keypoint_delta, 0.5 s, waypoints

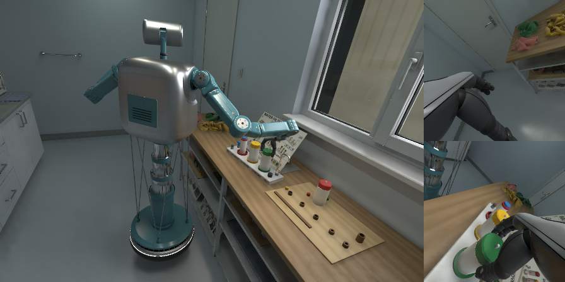R 382 589 1142, -1 100 0, -47 0 88, 67, tips 15 6 124, 24 88 125, 6 88 126. L -582 460 1696, 0 100 0, -38 0 -93, 96, tips 15 12 123, 21 -106 124, 4 -106 125. Base. Camera 741, 4 43 90, 100 -8 0

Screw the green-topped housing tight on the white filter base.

R500499499551499574450499429t500500500i500500500m500500500 L500500501500499499500500499 B500500500
